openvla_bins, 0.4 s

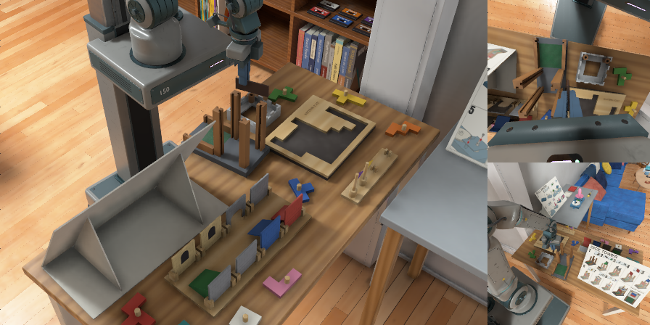R 1 -216 1451, 0 71 70, 41 -64 65, 4. Base. Camera 1079, 1 -71 -71

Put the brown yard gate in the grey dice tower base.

79 126 122 129 65 63 0 128 128 128
